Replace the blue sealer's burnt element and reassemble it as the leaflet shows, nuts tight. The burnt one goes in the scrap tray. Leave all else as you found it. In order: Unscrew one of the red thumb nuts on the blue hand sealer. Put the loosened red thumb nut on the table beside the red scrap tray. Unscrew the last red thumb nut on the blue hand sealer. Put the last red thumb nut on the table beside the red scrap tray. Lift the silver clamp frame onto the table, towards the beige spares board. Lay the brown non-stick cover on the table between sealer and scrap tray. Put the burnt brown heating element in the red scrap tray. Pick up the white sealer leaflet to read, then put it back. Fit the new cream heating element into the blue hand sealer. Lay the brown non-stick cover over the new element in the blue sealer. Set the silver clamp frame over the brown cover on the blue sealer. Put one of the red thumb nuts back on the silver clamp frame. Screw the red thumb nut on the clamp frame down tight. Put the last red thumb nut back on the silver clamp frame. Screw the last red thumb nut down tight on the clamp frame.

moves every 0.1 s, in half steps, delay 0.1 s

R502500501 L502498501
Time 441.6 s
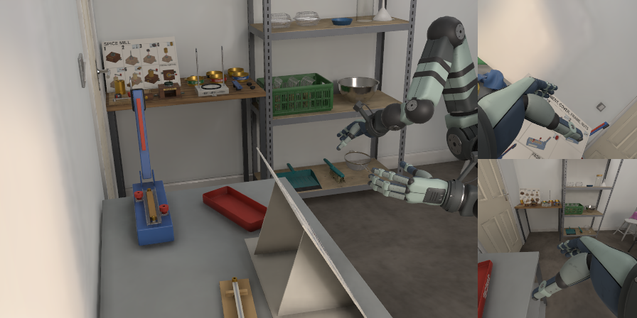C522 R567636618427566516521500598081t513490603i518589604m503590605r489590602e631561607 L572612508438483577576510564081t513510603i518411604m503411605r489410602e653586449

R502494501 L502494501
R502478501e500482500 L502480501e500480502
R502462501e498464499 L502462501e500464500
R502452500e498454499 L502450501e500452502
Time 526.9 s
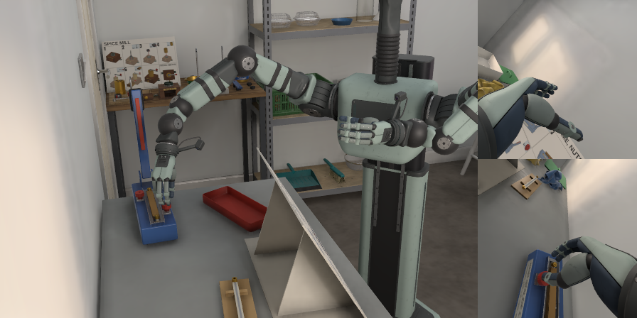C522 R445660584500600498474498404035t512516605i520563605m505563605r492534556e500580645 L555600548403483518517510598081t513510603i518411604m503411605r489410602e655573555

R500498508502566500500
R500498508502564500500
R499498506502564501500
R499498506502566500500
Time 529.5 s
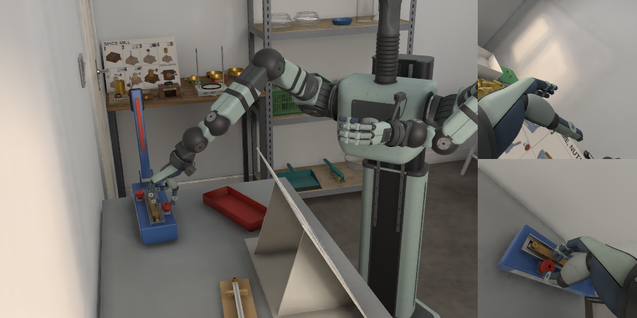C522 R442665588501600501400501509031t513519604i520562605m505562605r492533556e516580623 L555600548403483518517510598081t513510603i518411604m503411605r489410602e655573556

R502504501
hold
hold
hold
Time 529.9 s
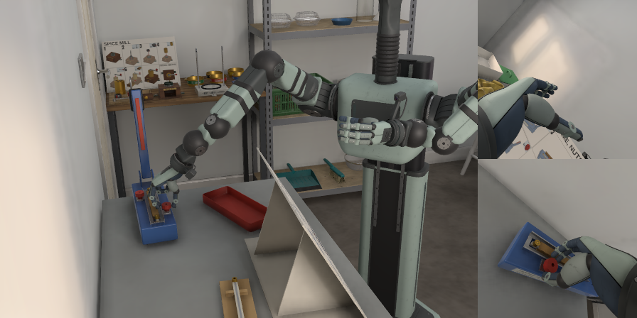C522 R442667588501600501400501509032t513517604i520561605m505561605r492533556e516581623 L555600548403483518517510598081t513510603i518411604m503411605r489410602e655573556

Rt500503500i500497500m500497500
R500498502500498502500t500504500i500496500m500496500
R500498502499496502500t500504500i500496500m500496500
R502498501498492500500t500499500i500496500m500496500
R500498502500482498500t500501500i500501500m500501500
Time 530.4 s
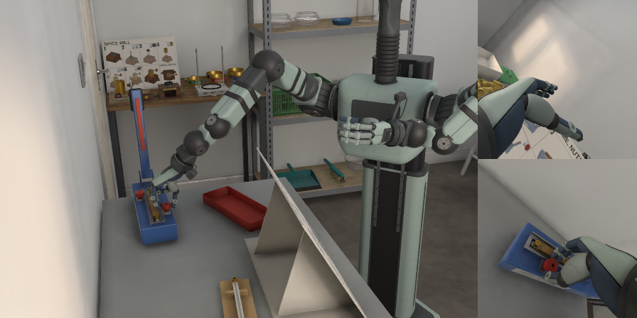C522 R442667588500600501400500507025t513519604i520557605m505557605r492533556e516580623 L555600548403483518517510598081t513510603i518411604m503411605r489410602e655573556

R500498502500468500500t500507499i500498500m500498500r500501499
R500498502500444500500t501515497i499494499m500495498r500500498
R500498502498426499500t502522493i499490497m500490496r500500497
R499498504498422499500t501521493i499491497
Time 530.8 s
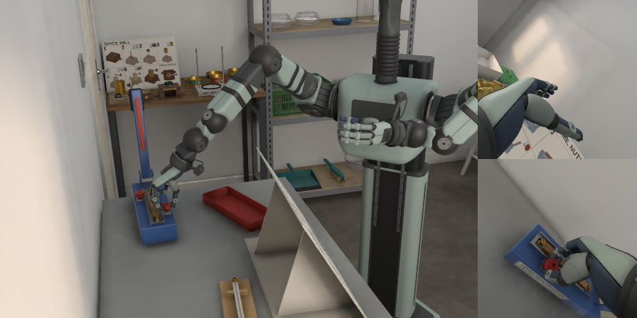C522 R442667588501600502403501476020t514522604i519555605m505555604r492534554e514577627 L555600548403483518517510598081t513510603i518411604m503411605r489410602e655573556

R499496502498422499500t501521493i499490497m500491497r500500498
R499496502498420499500r500500498
R498496500498416499500t500521493r500500498
R498498500498408500500r500500498
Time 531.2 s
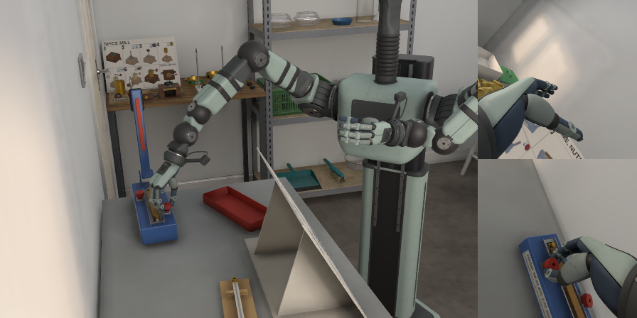C522 R442667588501600501432502427019t514523604i520554605m505554604r492534551e507576637 L555600548403483518517510598081t513510603i518411604m503411605r489410602e655573556

R500498500498402500500
R500498500498404499500r500500498
R501498498498408499500
R502498500498422500500
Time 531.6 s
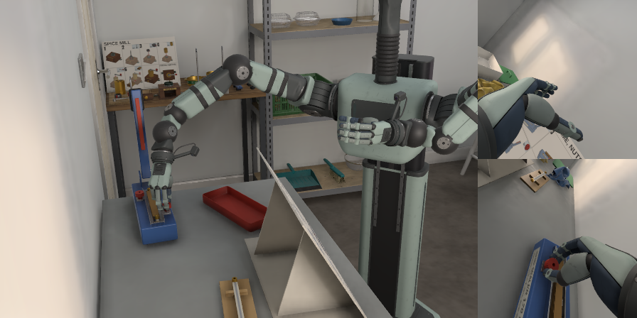C522 R442667588501600502493502400018t514523604i520554605m505554604r492534549e495587645 L555600548403483518517510598081t513510603i518411604m503411605r489410602e655573556

R502498500498436500500t500522492r500501499
R500498500498456500500
R499498502498478500500
hold
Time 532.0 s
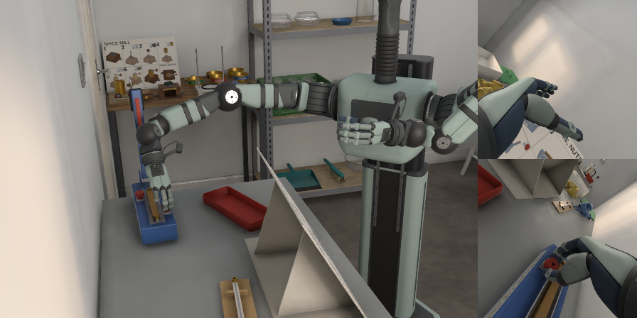C522 R442667588501600501533501406018t515523604i520554605m505554604r492534548e487608649 L555600548403483518517510598081t513510603i518411604m503411605r489410602e655573556

Rr500501499
hold
R502498501
hold
hold
